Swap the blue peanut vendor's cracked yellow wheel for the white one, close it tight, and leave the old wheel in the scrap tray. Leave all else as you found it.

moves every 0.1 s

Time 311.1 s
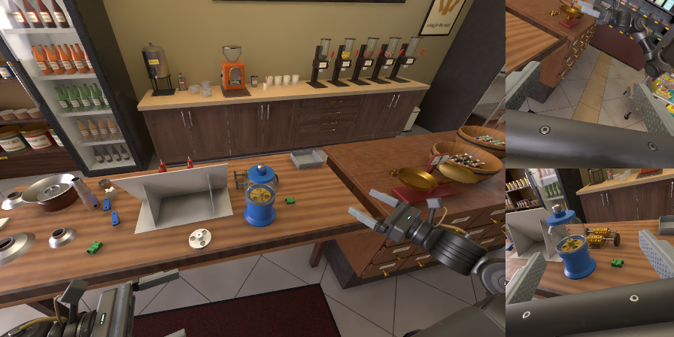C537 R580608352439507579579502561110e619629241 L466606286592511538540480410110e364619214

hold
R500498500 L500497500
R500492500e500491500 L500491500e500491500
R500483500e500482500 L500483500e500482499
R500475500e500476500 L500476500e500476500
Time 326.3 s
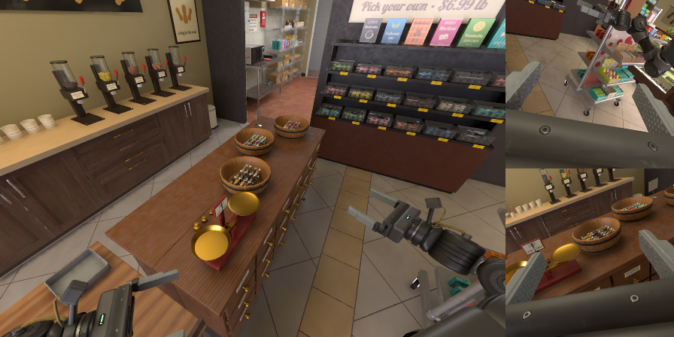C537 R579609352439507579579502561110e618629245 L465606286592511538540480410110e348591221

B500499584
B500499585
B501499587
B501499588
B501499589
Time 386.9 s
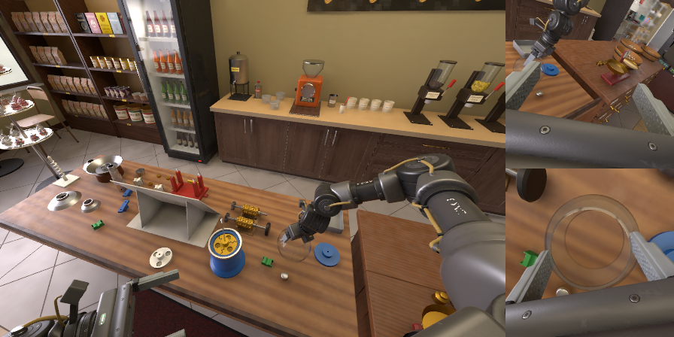C537 R543678367490594533595500531090e601575337 L466606286592511538540480410110e349591226

R500501500500500500520
hold
hold
hold
hold
hold
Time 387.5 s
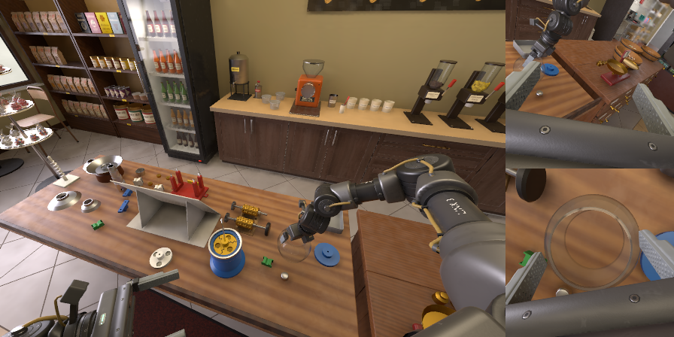C537 R543678367490594533595500531110e600576337 L466606286592511538540480410110e349591226

R500492500
R500479500501499501500
R493470498503496502460
R481469492506492504460e507486499
R468473487508488506460e502492500
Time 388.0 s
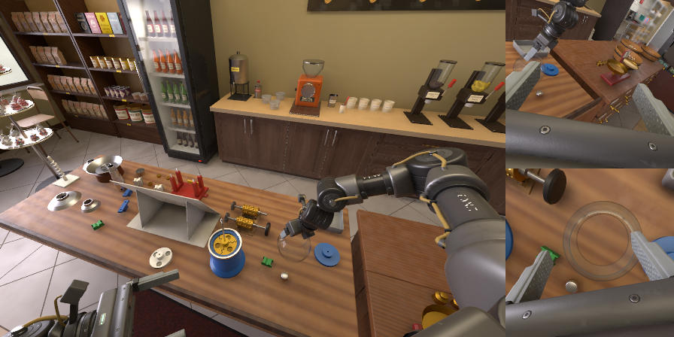C537 R538667365483591537592501538086e603571336 L465606286592511538540480410110e348591226

R459479483509486507460e497497502
R454483481509486507469e493505503
R452484480510486508500e490508503
R453484480510486508500e491510503
R453483479510485508500e489512502
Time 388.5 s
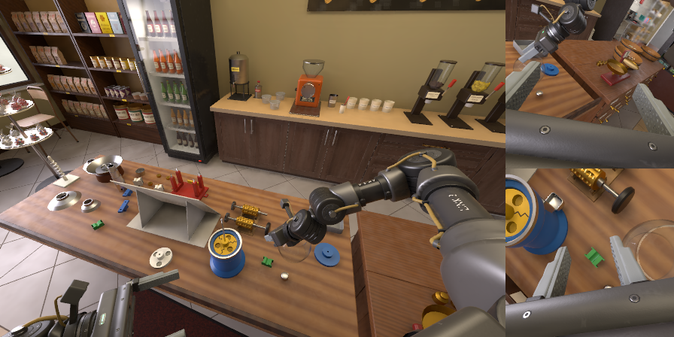C537 R515658356462581545580504560048e600572338 L466606286592511538540480410110e349591226

R452483478510485507500e489517502
R453483479510485507500e489518501
R454486480509486508500e488520500
R456489484509487508500
R460499493508489506500
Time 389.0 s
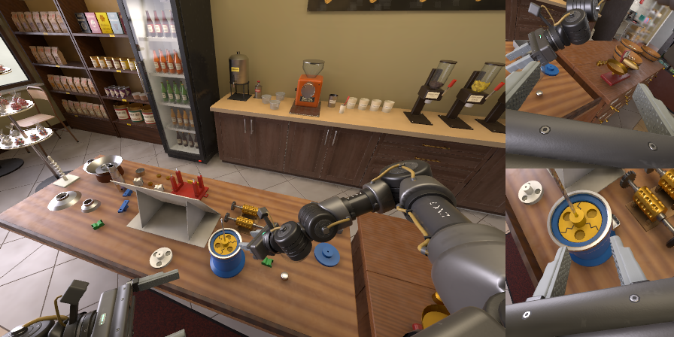C537 R492651346442568545562501578048e593581338 L466606286592511538540480410110e349591226

R465512506505492504500
R471520514503496503500
R478521515
R486515510
hold
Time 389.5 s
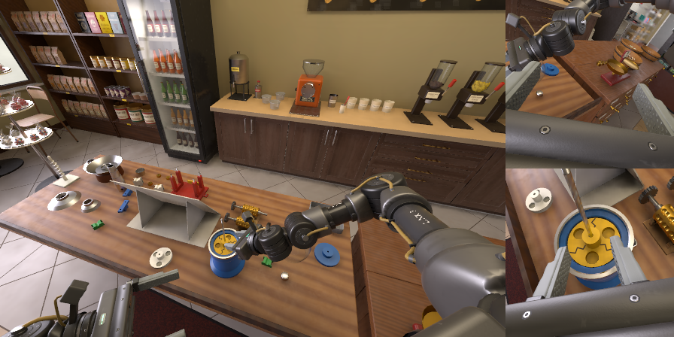C537 R480659351438564545558500581048e584590338 L466606286592511538540480410110e349591225

hold
hold
hold
R494512506
R487522510
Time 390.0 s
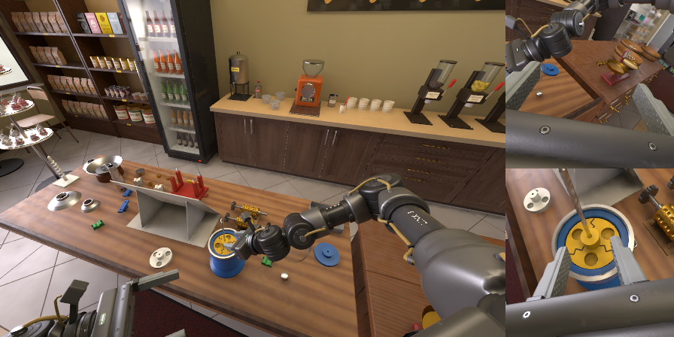C537 R479662353438564545558500581048e583591338 L465606286592511538540480410110e348591226

R484525511
R485520511
R487516509
R489512508e485504501
R494507505
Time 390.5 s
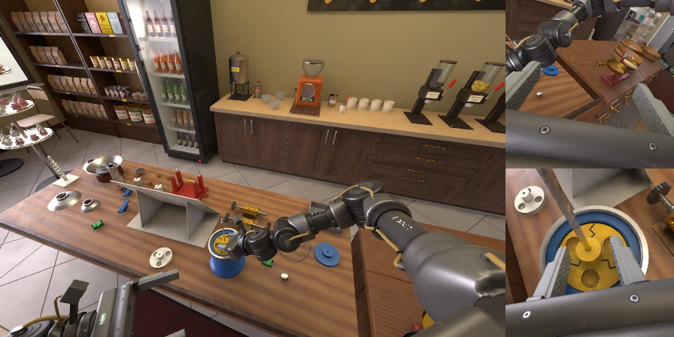C537 R472671358438564545558500581048e574597338 L466606286592511538540480410110e349591226

hold
hold
R500499500500499500460
R500499500500499500460
R500500500500500500460
R500500500500500500460
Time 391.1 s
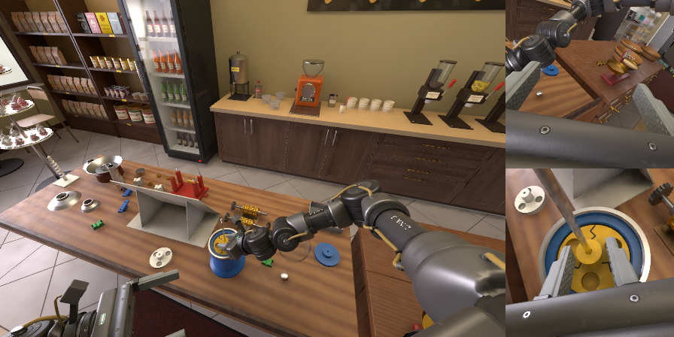C537 R471671358437564544558500582031e573597338 L466606286592511538540480410110e349591226

R500500500500500500469
hold
hold
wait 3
R500491500 L494506508498496501460
R500481500 L488513516496491502460
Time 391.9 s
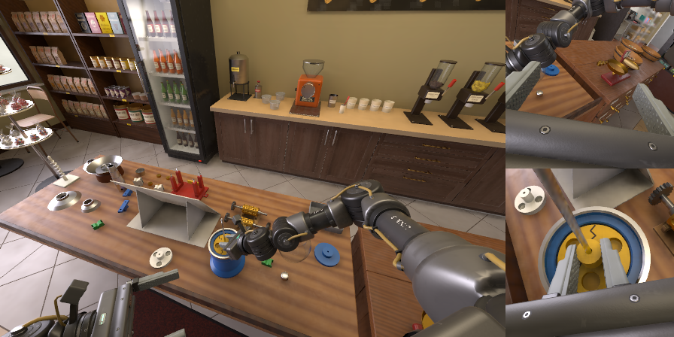C537 R472671358437564544558500582026e573596338 L465606286592511538540480410110e349591225

R500468500 L482520524495486503460
R500461500 L479523527494483504460
R500453500 L477526530493482505470
R500453500 L477525530493482505500
R500451500e501463511 L477526531493482504500
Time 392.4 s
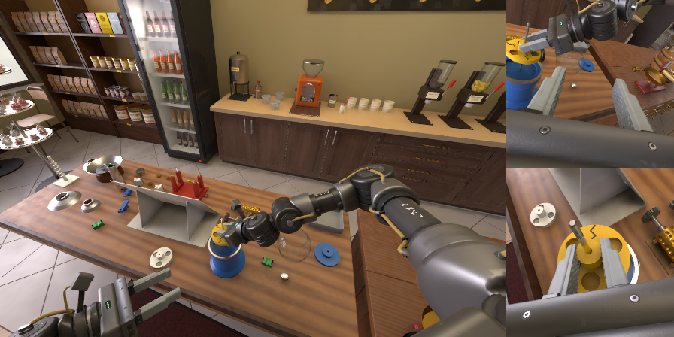C537 R472651358437564544558500582026e577585342 L455618300576523561565475428056e350594223

R500451500 L477526530493482504500
R500451500 L477525529494482504500e505509508
R501452501500501499500 L476525529494482505500
R507453504500505499500 L476525528493482505500
R516456509500510500500 L476525528493482504500
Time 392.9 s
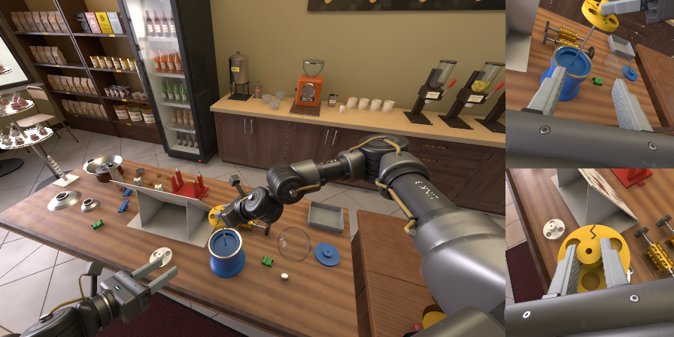C537 R473626358439564546560500580026e576565346 L443631315552536577585473455056e352599227

R530473515500512500500 L476526528493482504500
R543495521500513500500 L476525528493482505500
R550513524500513500500e538507491 L476525528493482505500
R552521525500513500500e540512489 L477524528493482505500
R551525524500513500500e539516486 L477525527493482505500
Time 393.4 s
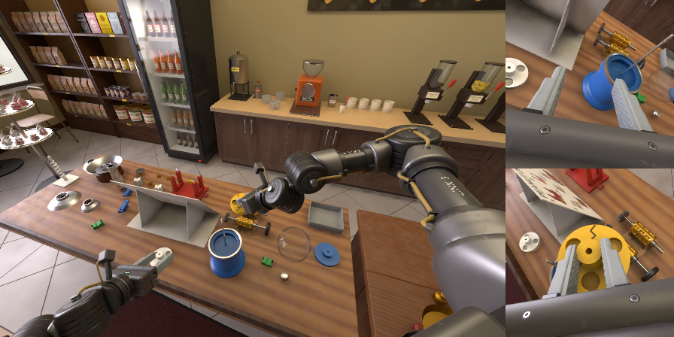C537 R493624368450564558576500565026e589561343 L430644330524549584596477486056e358605235

R550525523500513500500e539518484 L475525526493482504500
R551525523500513500500e537515482 L474525526493482504500
R551524523500513500500e534515481 L475524525494482504500
R552524524500513500500e532513481 L476525525493482505500
R552525524500513500500 L477527524493482505500
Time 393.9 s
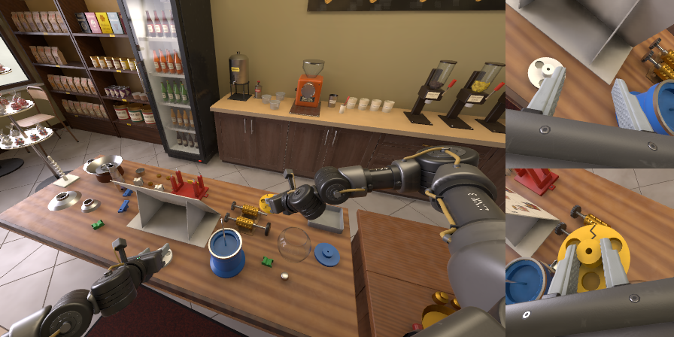C537 R518637380464565568588500547026e607569335 L418657343494559580597484519056e366611246

R551524523500513500500 L479529522493482505500
R551525522500513500500 L481533517493482504500
R551524522501513500500 L484536512493482504500
R551524522501513500500 L487537508493482504500
R551523523500513500500e510505491 L492535504494485504500
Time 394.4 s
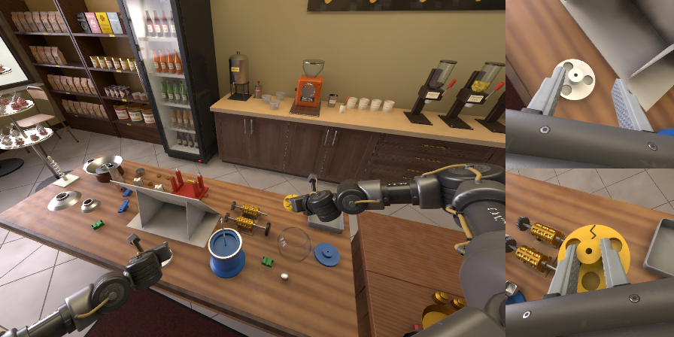C537 R544649392480564574597500526026e617575326 L409674351466567566587495549056e379618257

R551523523500513500500e507502494 L496528501496488503500
R551523523500513500500 L498516499498493502500
R550524521500513500500
R551524521500513499500
R551524521500513499500
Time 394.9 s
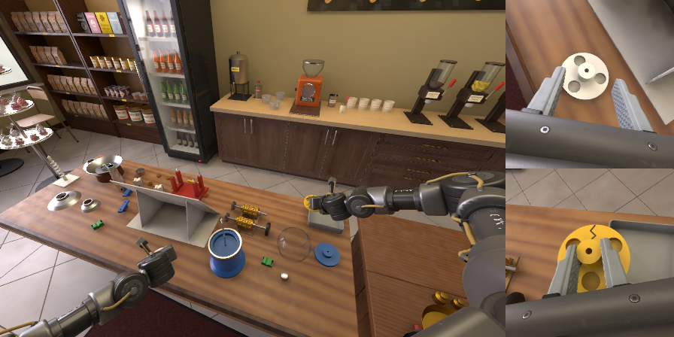C537 R570661403498565576600500503026e619578323 L407681351457568559581500559056e385621260

R548527520500513500500
R544531519501513500500
R530533512501511500500
R516531506500509500500
R505520501
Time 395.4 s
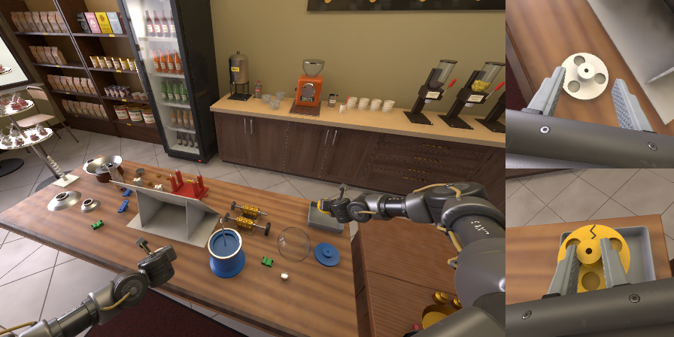C537 R589677411513564576599500483026e614587324 L407681351457568559581500559056e385621260

hold
R499500499
hold
hold
R504511504
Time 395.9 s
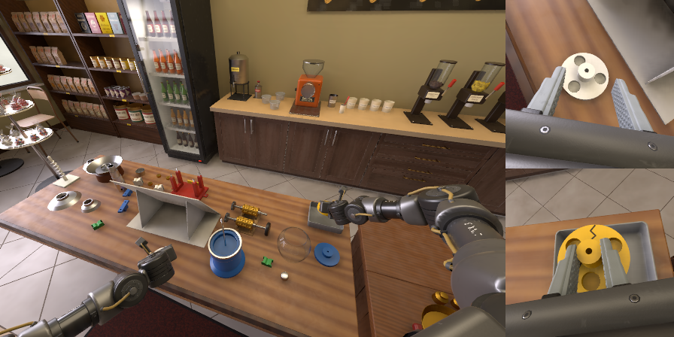C537 R589679411514564575598500482026e613588325 L407681351457568560581500559056e385621260

R507523508
R506532507
R503533504e477523504
R501528500
R500520499
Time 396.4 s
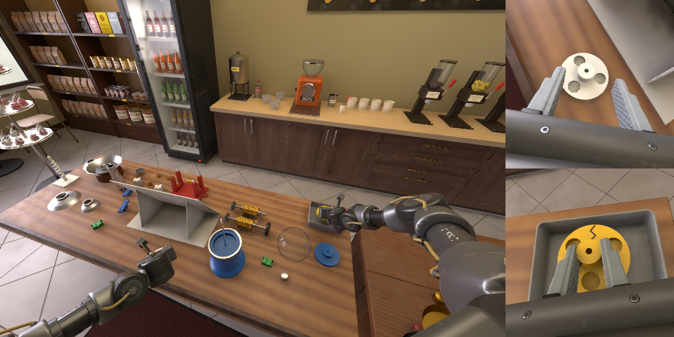C537 R591692414514564575598500482026e604598326 L407681351457568559581500559056e385621260

R499514499
R500511499
R500506500
hold
R500500500
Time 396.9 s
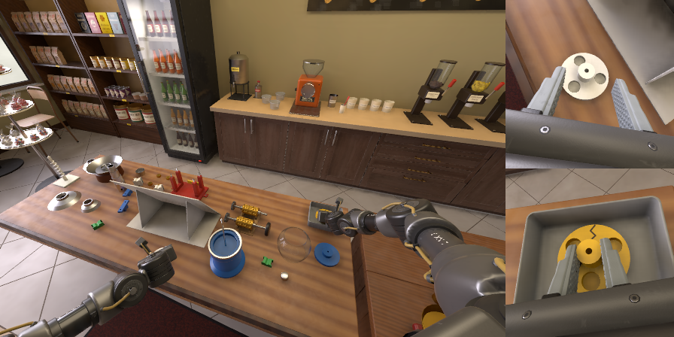C537 R591698414514564575598500482026e600602326 L407681351457568560581500559056e385621260

hold
hold
L497510504500500500492
L494521508
L492528510
L492528511
